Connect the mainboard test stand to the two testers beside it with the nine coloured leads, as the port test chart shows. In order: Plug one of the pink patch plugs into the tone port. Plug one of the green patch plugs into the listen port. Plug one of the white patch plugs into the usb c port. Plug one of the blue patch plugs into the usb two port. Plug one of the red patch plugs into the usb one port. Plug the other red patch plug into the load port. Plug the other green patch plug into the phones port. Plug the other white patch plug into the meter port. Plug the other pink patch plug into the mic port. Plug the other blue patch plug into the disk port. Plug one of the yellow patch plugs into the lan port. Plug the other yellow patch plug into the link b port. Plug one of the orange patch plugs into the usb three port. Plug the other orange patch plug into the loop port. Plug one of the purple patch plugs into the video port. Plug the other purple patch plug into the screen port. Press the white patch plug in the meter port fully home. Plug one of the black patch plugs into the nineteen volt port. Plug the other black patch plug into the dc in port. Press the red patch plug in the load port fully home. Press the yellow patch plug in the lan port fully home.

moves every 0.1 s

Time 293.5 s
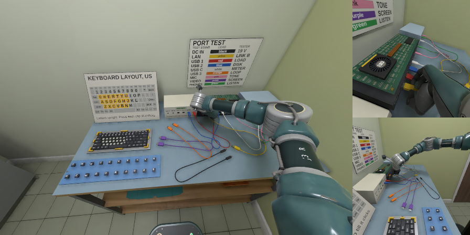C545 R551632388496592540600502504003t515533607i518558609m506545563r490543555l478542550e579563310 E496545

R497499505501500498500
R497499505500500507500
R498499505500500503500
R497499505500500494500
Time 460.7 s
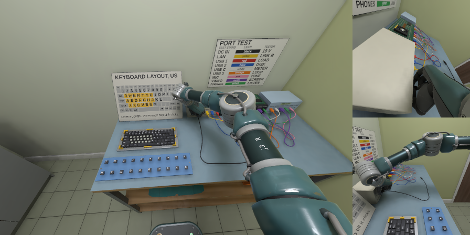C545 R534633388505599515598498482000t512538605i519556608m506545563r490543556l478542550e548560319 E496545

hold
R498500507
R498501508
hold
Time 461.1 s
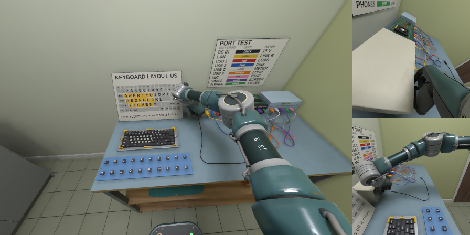C545 R533633389505599516598498482000t511538604i519556608m506545563r490543556l478542550e547561320 E496545

R498500507500500500500
hold
hold
hold
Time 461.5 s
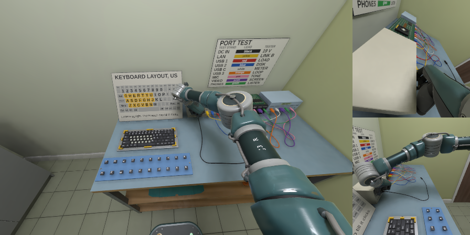C545 R534634389505599515598498482000t512538604i519556608m506545563r490543556l478542550e546561319 E496545

hold
R498498502501498500500
R499498500501497500500
R499498499500496500500
R500498499500496500500
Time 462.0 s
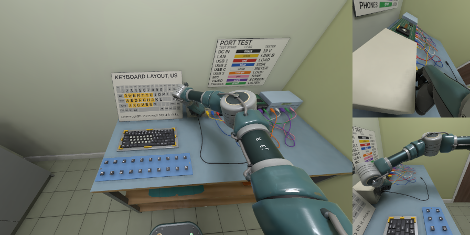C545 R534634389505599516599498484000t513538605i519556608m506545563r490543556l478542550e549560319 E496545

R499498499500497500500
hold
hold
Rt503510495i502489494
Rt499500500i500499500
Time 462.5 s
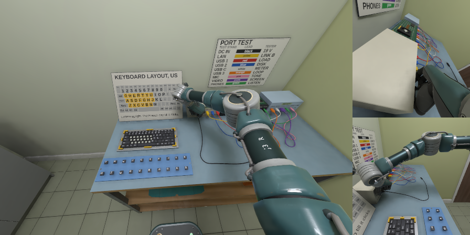C545 R534633388504599516599498487000t513537605i519556608m506545563r490543556l478542550e550559318 E496545

R499499499t500499500i500501500
Rt501499500
Rt501498500i500501499
Rt501497500i500502499
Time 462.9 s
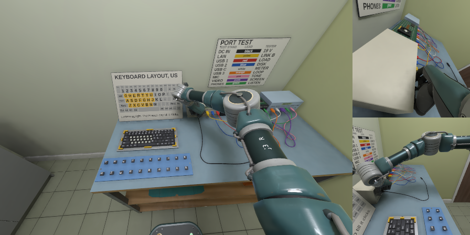C545 R534633388504599516599498487002t513535605i519558608m506545563r490543556l478542550e550559318 E496545

Rt502494501i499506499m500499504r500498504l501498502
Rt503495501m500498507l501498505
Rt503499501i499503500m500498508r500498507l500499504
Rm500500506r500500504l500501504
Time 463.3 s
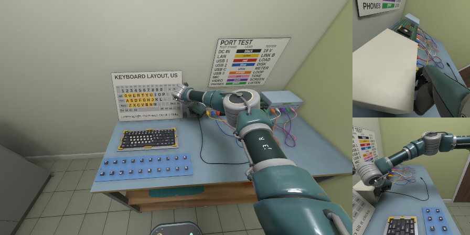C545 R534633388504599516599498487009t516530606i518564607m506543570r490541560l478540554e550559318 E496545

Rt502501500m500500504r500500503l500499504
Rr500500502l501499504
R499495499m500500502r500500502
R499487498501499500500r500500502
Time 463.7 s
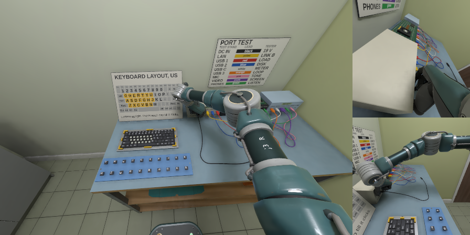C545 R534632388504599516599498487008t517531606i518564608m507543574r490541565l479539559e550559318 E496545

R500482493505497499500
R500482485511494499500r500499501
R501484479515491500500
R501484477516490501500
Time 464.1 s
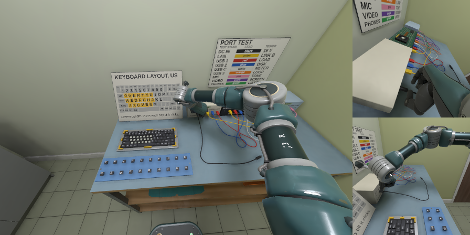C545 R534626384503595530600499495008t518531606i518564608m507543574r490540566l479539559e562552316 E496545

R500486479515491501500
R499489482512492501500
R499493488508494501500
R499496494504497500500
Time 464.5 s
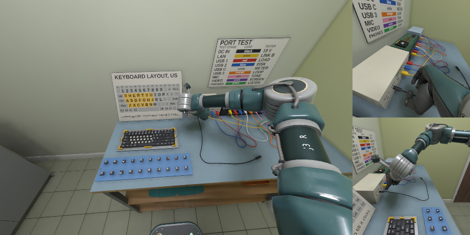C545 R534621377496588547600500507008t518531606i518564608m507543574r490540566l479539559e573547312 E496545

hold
hold
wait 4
R500500499
hold
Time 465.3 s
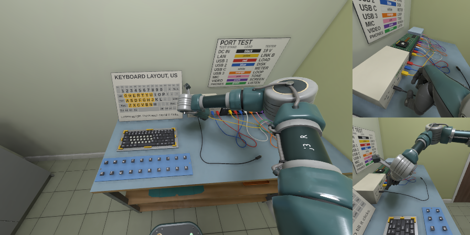C545 R534621377497588547600500507008t518531606i518564608m507543574r490540566l479539559e573547312 E496545

R500500499
hold
hold
R507500492499505500500t500497500i500502500
R516501483498510500500
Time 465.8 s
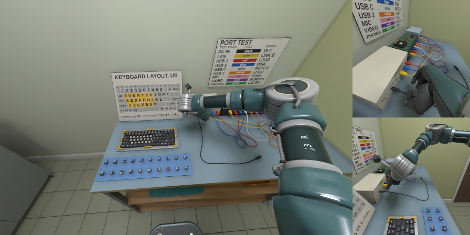C545 R537621375499589546600500503010t518529606i518565608m507543574r490540566l479539559e574547312 E496545

R526501472497516500500
R534502464496521500500
R540503459496524501500
R543503456495526501500
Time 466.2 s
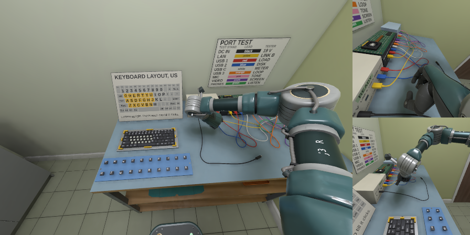C545 R552623361510591540596501474012t518528606i518566608m507543574r490540566l479539559e582548308 E496545

R544503455495527502500e530502481
R544503454495528502500
R545503454495528502500
R545503455495527503500
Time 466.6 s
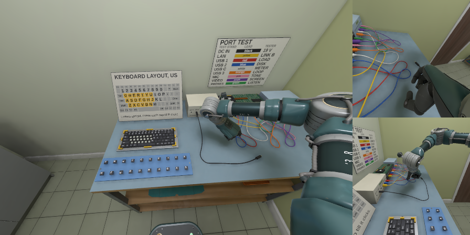C545 R571624342521594528579500439012t518528606i518566608m507543574r490540566l479539559e595549299 E496545

R545503455496527504500
R544503455496527504500
R542503457496526503500
R537504462497523503500
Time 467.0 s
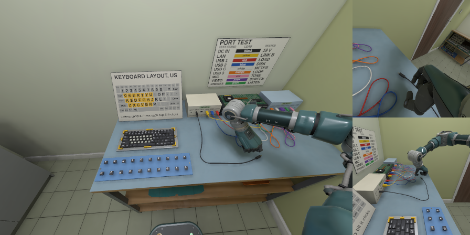C545 R589625324524596515552500414012t518528606i518566608m507543574r490540566l479539559e609551284 E496545

R525510475498516502500
R512515487499508501500
R503512496
hold
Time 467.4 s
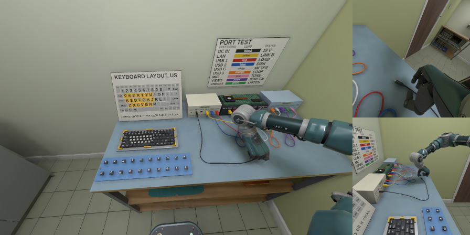C545 R594630319524597511542500409012t518528606i518566608m507543574r490540566l479539559e614554277 E496545

hold
hold
hold
R504505498
R510512497500501500500
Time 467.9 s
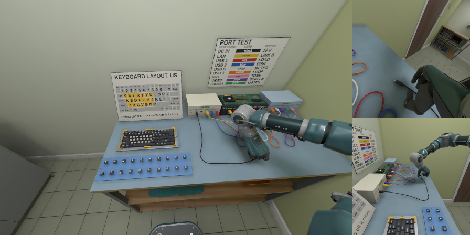C545 R594631319524596511542500409012t518528606i518566608m507543574r490540566l479539559e614554277 E496545

R516518496e503503496
R518520497500501500500e503502495
R514520497500501500500
R509520497
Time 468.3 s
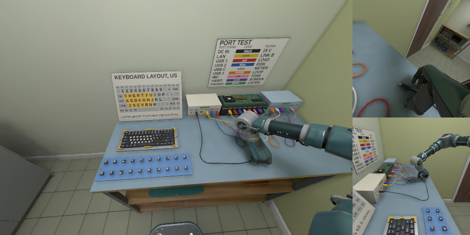C545 R601639318524597510541500409012t518528606i518566608m507543574r490540566l479539559e614556276 E496545

R503516498
R500511499
R499505499
hold
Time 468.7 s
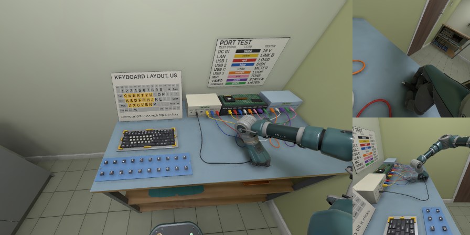C545 R602644318524597510541500409012t518528606i518566607m507543574r490540566l479539559e614557277 E496545

hold
R500501500t500505501i500496501
R500500501
Ri500495500
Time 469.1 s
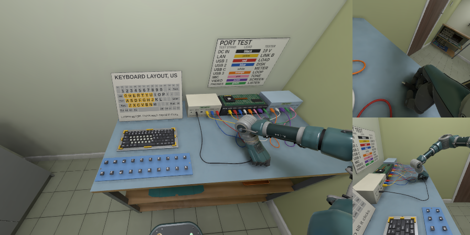C545 R602644319524597510541500409007t518531607i518563608m507543574r490540566l479539559e614557277 E496545

Ri501495500
Rt500502500i501495500
Rt500502500i500495500
Rt500503500i500495500
